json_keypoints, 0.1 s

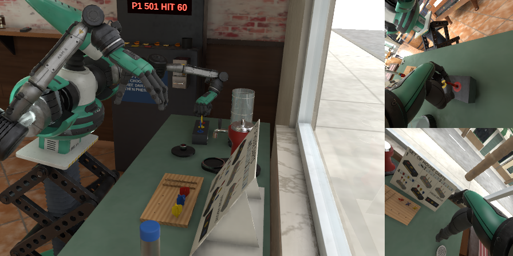R 403 -327 406, 0 0 -100, 100 0 0, 96, tips 15 -12 123, 21 106 124, 4 106 125, -13 107 122, -28 104 102. L 461 506 79, 5 -7 -100, 76 65 -1, 0, tips 18 -37 106, 20 -54 108, 6 -45 63, -10 -43 56, -22 -42 51. Base. Camera 662 -1153 669, -14 92 -36, 99 16 2
{"right": {"points": [403.3, -327.3, 525.7, 345.5, -326.7, 405.6, 461.5, -326.8, 405.7], "thumb": [15.0, -12.1, 123.1], "index": [21.1, 105.7, 124.2], "middle": [4.0, 106.3, 125.3], "ring": [-12.5, 106.7, 121.6], "little": [-28.1, 104.4, 102.2]}, "left": {"points": [454.2, 515.1, 198.3, 468.4, 512.9, 78.8, 453.2, 499.9, 78.9], "thumb": [18.1, -37.1, 105.9], "index": [19.8, -54.3, 108.1], "middle": [6.4, -44.7, 62.7], "ring": [-10.1, -43.0, 56.1], "little": [-22.0, -42.1, 50.7]}, "base": [0.0, 0.0, 0.000]}

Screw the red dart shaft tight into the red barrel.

{"right": {"points": [402.6, -327.2, 526.0, 344.8, -326.6, 405.9, 460.8, -326.7, 406.1], "thumb": [14.9, -12.0, 123.1]}, "left": {"points": [451.0, 512.9, 198.8, 465.2, 517.9, 79.3, 457.4, 499.5, 79.3], "thumb": [18.1, -34.5, 105.9], "index": [19.9, -55.6, 107.9], "middle": [6.4, -44.5, 62.9], "ring": [-10.6, -42.6, 55.9], "little": [-21.6, -42.1, 50.6]}, "base": [0.1, 0.0, 0.000]}
